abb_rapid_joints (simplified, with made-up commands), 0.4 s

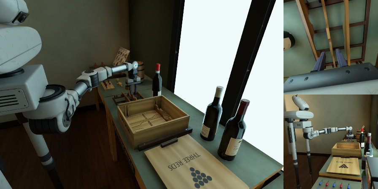R joints -69 94 91 46 86 92 107, 717 495 83, 0 -1 -100, -100 -10 0, 34. Torso joints 553. Base. Camera 376 -508 576, 34 83 -44, 92 -38 1
MoveAbsJ [-69.4,93.5,91.2,46.4,86.2,91.6,107.5], v10, fine, tool0;
g_MoveTo 33.8;
Set_torso [552.9];
Set_base [0.0,0.0,0.0];

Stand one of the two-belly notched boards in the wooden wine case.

MoveAbsJ [-69.2,93.1,91.5,45.2,86.6,91.1,111.6], v30, fine, tool0;
